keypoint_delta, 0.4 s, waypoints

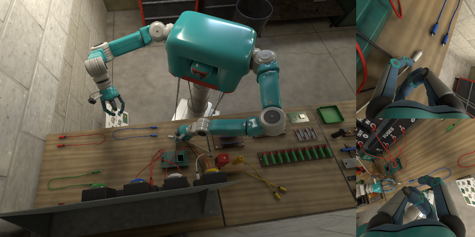R -271 754 375, 23 80 -55, -31 60 74, 0, tips 0 22 80, 15 0 123, 0 -7 98, -15 0 123. L -1 967 340, -60 80 8, -79 -60 11, 0, tips 0 -22 80, 15 0 123, 0 8 98, -15 0 123. Base. Camera 1860, 1 91 42, 100 -1 0

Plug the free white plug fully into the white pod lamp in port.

R500500500t500501505i500500500m500490489r500500500 L492506500501500500501500500t500498505i499500499m500509490r500500500 B500500500
